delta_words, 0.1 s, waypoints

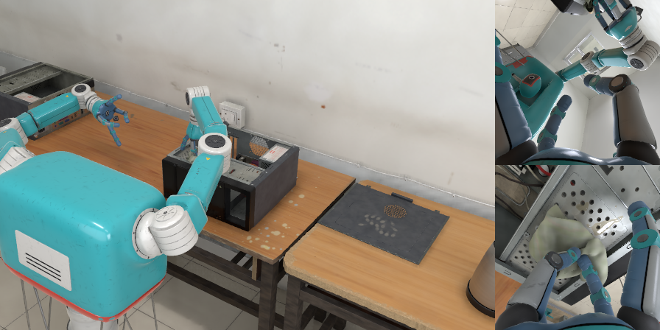R -133 962 1644, 1 100 2, -56 2 -83, 0, tips 0 -4 124, 75 0 122, 0 8 125, -75 0 122. L -402 877 1700, 76 14 -64, 64 0 77, 26, tips 0 20 123, 96 0 108, 0 -20 123, -96 0 108. Camera 1137, 2 52 85, 100 -3 0

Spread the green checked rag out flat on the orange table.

R down 6 tipaway 0t500511494i501500500m500483490r500500500 L left 1 tipaway 0 close 1t500501500i501500499r499500499
